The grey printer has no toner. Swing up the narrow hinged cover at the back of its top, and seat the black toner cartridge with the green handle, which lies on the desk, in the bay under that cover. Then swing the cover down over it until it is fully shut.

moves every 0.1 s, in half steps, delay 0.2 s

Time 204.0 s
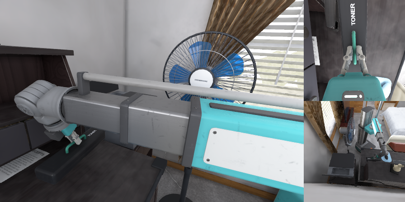C519 R439571354512589543596500473007e458526326

R502444500e500456498
R500446500e502456500
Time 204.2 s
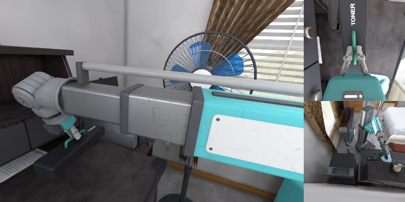C519 R439567354512589543596500473007e458523326

R500456498e502458502
R500472498
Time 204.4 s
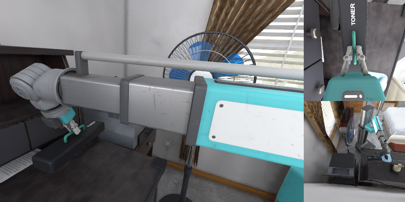C519 R439561354512590543596500473007e458516326

R502490500
hold
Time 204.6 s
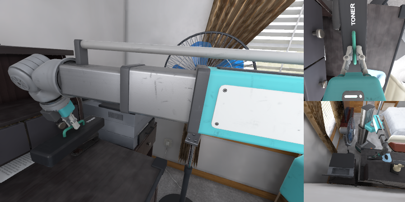C519 R439558354512590542596500473007e458513327

hold
hold
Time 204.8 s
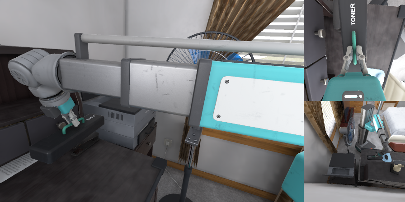C519 R439556354512590541596500473007e458512327

R507498520
R514498545
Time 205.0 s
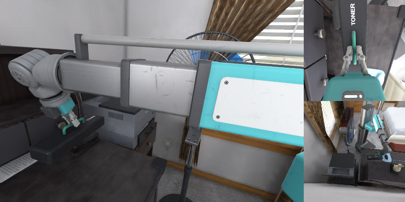C519 R439556354512590541596500473007e458512327

R520498573500502500500
R523498589
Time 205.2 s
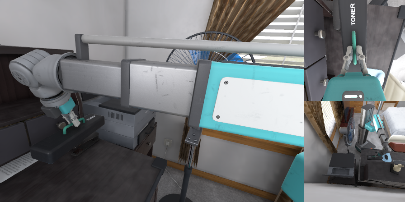C519 R439556355512590541596500473007e458512328

R525498599500502500500
R527498602
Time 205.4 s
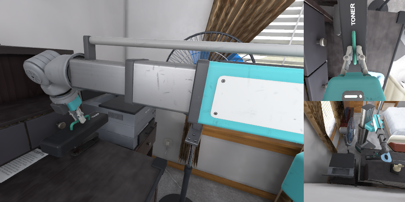C519 R442556363512590541596500472007e460512335

R525498599502502500500
R523498599502502500500
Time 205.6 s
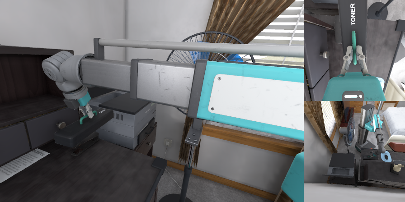C519 R444556374512590541596500472007e462512344

R523498601500502500500
R521498601500502500500
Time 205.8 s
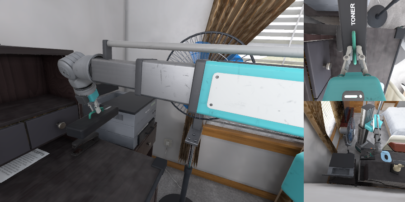C519 R447556385512590541596500471007e464512354

R519498601
R517498603500502500500
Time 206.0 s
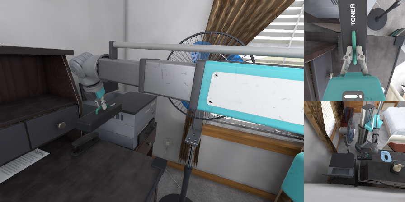C519 R450556396513590541596500470007e466512364

R515498603500504500500
R513498603
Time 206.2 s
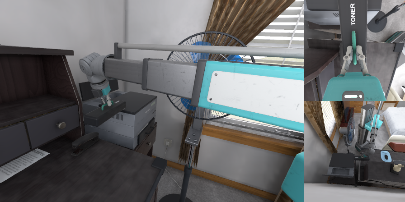C519 R452556410513590541595500470007e468512379

R511498603502502500500
R507498602502502500500
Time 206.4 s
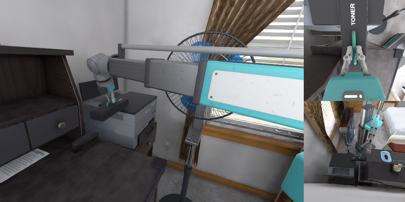C519 R453557418513590540595500469007e468512384

R500498604
R496498604500502500500
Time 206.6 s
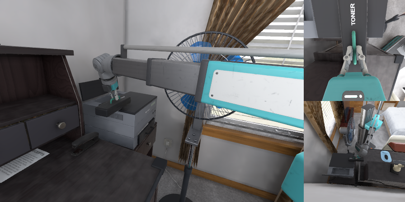C519 R455557430514590541595500468007e468512394

R491498602
R485498601500502500500
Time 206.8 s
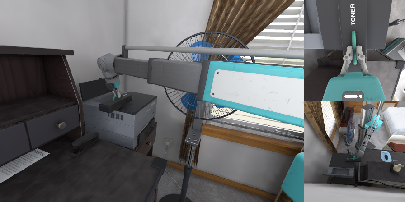C519 R455556441514590541595500467007e468512405

R477498601
R471498601502502500500
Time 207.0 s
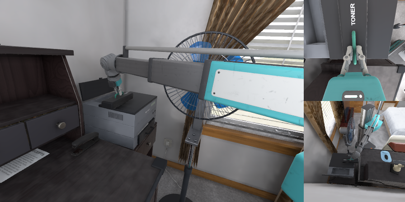C519 R454556455514590540594500467007e465512421

R461498594502502500500
R451498590500502500500
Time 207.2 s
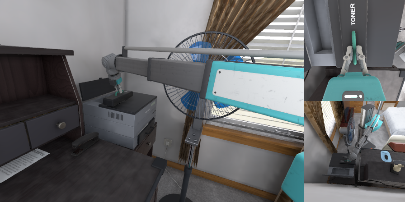C519 R451557466515590540594500466007e461512431

R445498585
R446498575
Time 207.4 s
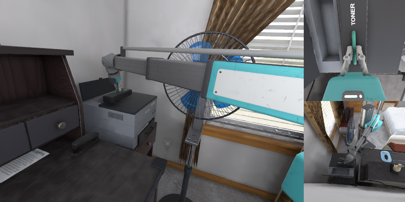C519 R448556474515590540594500465007e459512436

R457498554
R470498532
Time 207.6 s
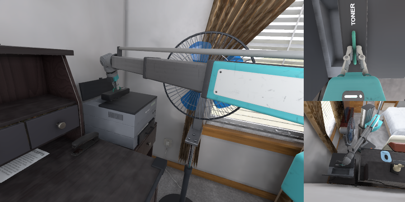C519 R442557484515590540594500465007e453512446

R487496513
hold
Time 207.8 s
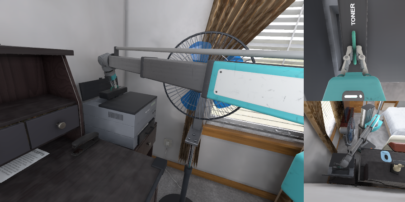C519 R436557491515590540594500465007e446512454

hold
hold
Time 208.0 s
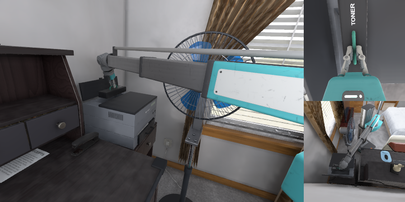C519 R435556492515590540594500465007e446512454

hold
hold
